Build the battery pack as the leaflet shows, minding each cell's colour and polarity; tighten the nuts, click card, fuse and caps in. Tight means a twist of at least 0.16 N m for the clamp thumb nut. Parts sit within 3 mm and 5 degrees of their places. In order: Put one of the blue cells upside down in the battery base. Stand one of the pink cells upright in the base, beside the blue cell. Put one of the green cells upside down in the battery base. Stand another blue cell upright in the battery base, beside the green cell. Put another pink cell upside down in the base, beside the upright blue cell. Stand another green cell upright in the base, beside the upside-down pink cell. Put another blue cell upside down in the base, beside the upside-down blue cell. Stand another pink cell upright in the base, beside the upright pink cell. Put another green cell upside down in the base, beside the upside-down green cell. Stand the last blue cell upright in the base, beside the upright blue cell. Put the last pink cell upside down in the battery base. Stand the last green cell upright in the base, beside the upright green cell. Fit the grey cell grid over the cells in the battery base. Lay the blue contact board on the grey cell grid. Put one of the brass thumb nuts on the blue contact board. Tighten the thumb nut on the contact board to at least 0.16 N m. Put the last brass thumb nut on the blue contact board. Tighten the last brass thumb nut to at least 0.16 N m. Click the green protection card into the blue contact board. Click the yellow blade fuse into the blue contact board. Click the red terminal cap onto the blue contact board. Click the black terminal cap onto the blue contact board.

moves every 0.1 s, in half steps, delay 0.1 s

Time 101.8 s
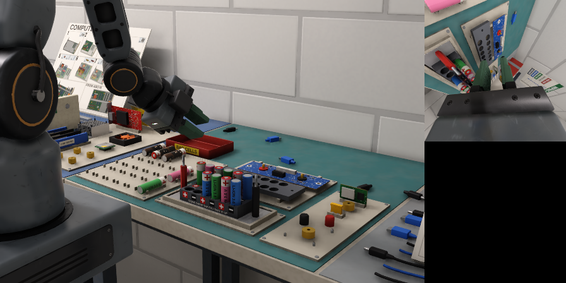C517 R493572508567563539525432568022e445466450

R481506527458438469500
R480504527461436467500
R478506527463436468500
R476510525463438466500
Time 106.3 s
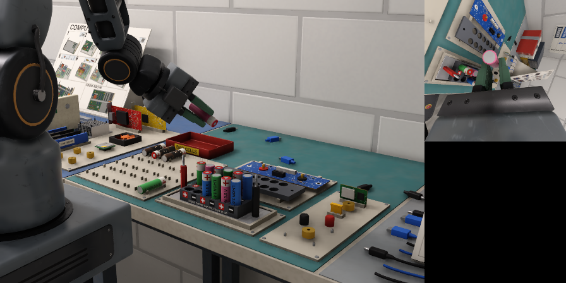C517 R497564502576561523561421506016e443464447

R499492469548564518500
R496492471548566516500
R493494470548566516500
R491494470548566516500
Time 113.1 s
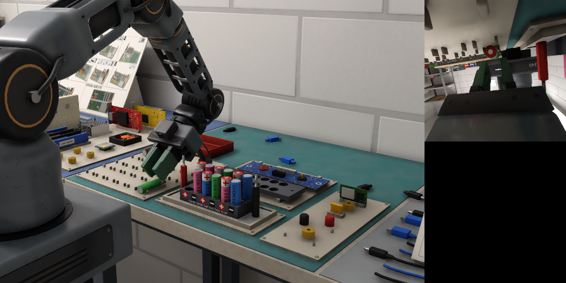C517 R469595505450561439577500436022e466508480

R500512498
R500504500500500498478
hold
hold
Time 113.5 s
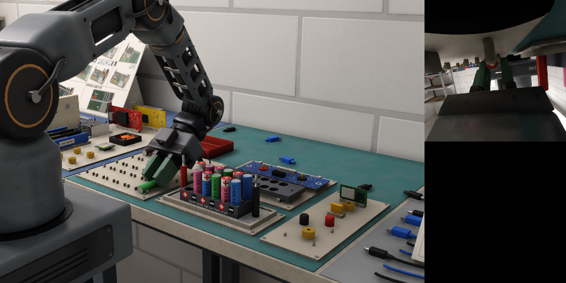C517 R469599505450561439577500436022e466510481

hold
hold
hold
hold
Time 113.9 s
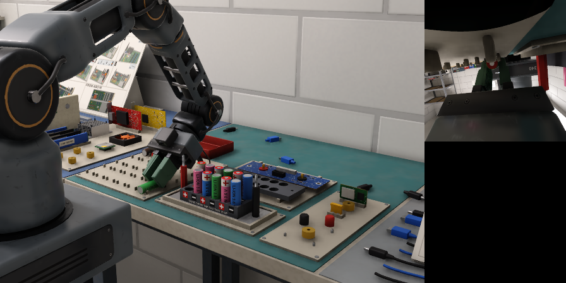C517 R469599504450562439577499437016e466510481

hold
hold
R500466500
R500430500503502496500
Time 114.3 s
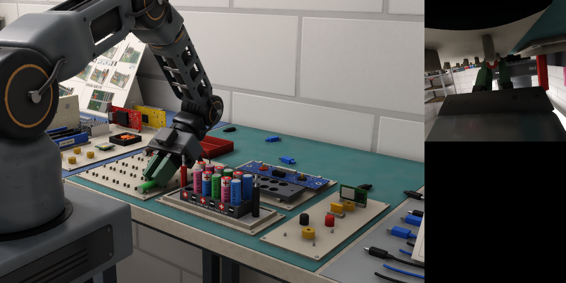C517 R469598504450562439577499436016e466509481

R507410493511510480500
R514412486518518460500
R520436479525526445500
R524466475528530438500
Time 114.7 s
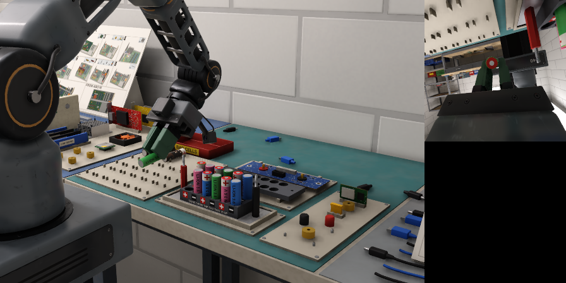C517 R470581503457574448572493431016e462490472

R528482476531532434500
R528486476531532432500
R528484474531530432500
R530482474531530432500
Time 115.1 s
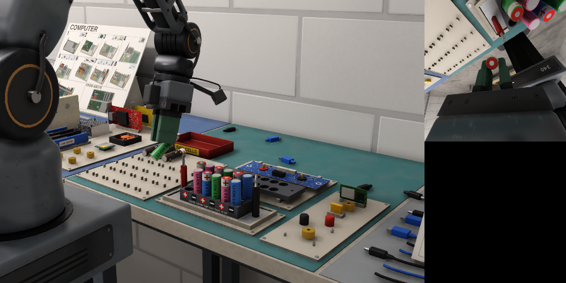C517 R476576497491596474545481413016e453471455

R528482476528530438500
R524484479525526445500
R521492481522522451500
R519502483521522455500
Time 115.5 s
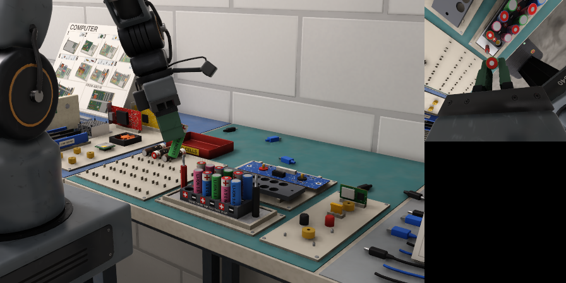C517 R482572492533594493517487402016e444463443

R517522484518520460500
R514546486515514468500
R509562491509508479500
R505564497506504491500
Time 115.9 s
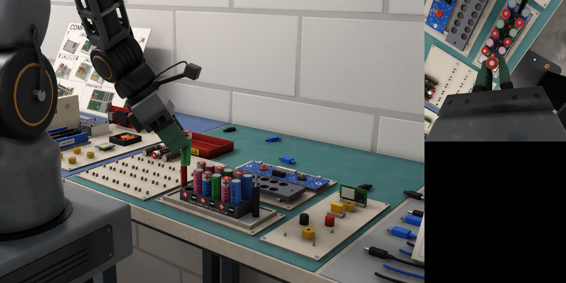C517 R486577488558581499501498400016e443464448

R502540500
hold
hold
hold
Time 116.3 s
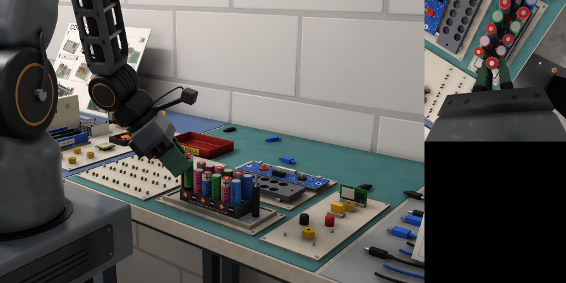C517 R486586488561579500499500400016e445469456

R502502500500502500500
R504504499
R504508499
R500512498
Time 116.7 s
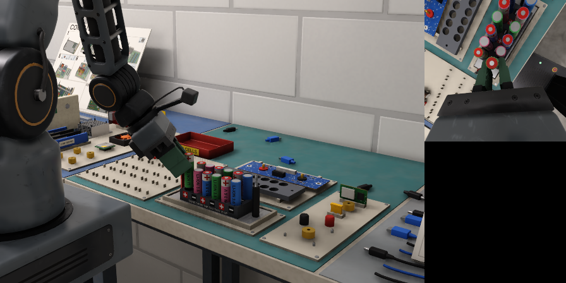C517 R487586488561579499498500400016e445470456

R500510500
hold
hold
hold
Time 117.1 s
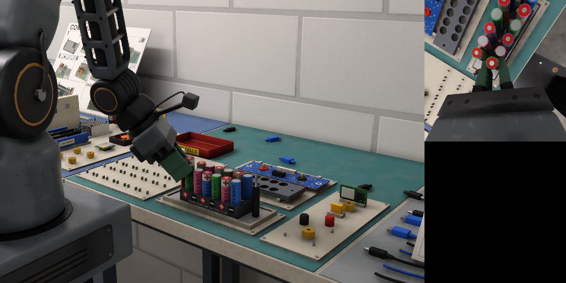C517 R487588488561579499499500400016e446471458

R500512500
R500524500500500498510
R500522500500500498506
R500510500500500500500
